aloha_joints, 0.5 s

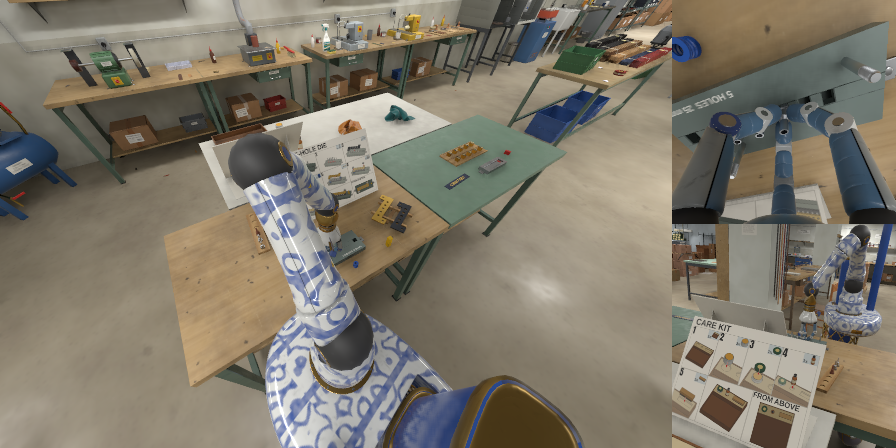R joints 6 37 -40 126 47 33 -107, 337 -237 41, 0 0 -100, 90 43 0, 7, tips 0 -12 146, 10 6 146, -10 5 146. Torso joints 591. Base. Camera -8 94 761, 44 -48 -76, -74 -68 0
[0.107, 0.654, -0.703, 2.198, 0.816, 0.573, -1.872, 0.05, 0.000, -0.012, 0.146, 0.010, 0.006, 0.146, -0.010, 0.005, 0.146, 0.591, 0.000, 0.000, 0.000]

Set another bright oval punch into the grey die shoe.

[0.116, 0.659, -0.691, 2.199, 0.826, 0.563, -1.881, 0.00, 0.000, -0.008, 0.144, 0.005, 0.002, 0.143, -0.005, 0.003, 0.143, 0.591, 0.000, 0.000, 0.000]
